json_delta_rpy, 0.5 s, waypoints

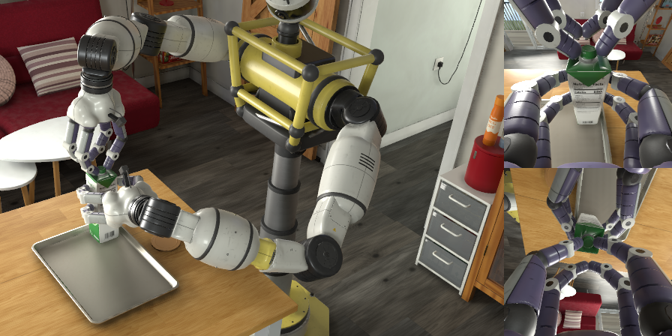R 820 81 1164, 4 -6 -100, 97 25 2, 20, tips 30 -22 234, 29 24 234, -29 11 229, -29 -9 229. L 814 111 1064, 2 -94 -34, -100 -2 0, 61, tips 29 43 234, 29 -44 234, -29 -44 234, -29 44 234. Camera 1496 1603 2185, -54 -66 -53, -80 60 8

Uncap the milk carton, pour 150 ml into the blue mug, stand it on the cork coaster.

{"right": {"position": {"x": -4.8, "y": -3.1, "z": 21.9}, "rotation": {"roll": 0.0, "pitch": -0.3, "yaw": 0.5}, "grip": 0.02, "thumb": {"thumb_x": -0.2, "thumb_y": 20.4, "thumb_z": -8.4}, "index": {"index_x": 2.0, "index_y": -29.0, "index_z": -13.0}, "middle": {"middle_x": 0.0, "middle_y": -14.7, "middle_z": -6.6}, "ring": {"ring_x": 0.0, "ring_y": 14.7, "ring_z": -6.6}}, "left": {"position": {"x": -0.2, "y": 0.0, "z": 0.0}, "grip": 0.23, "thumb": {"thumb_x": 0.0, "thumb_y": -20.7, "thumb_z": -6.0}, "index": {"index_x": 0.0, "index_y": 30.1, "index_z": -8.3}, "middle": {"middle_x": 0.0, "middle_y": 29.0, "middle_z": -8.2}, "ring": {"ring_x": 0.0, "ring_y": -29.7, "ring_z": -9.0}}}
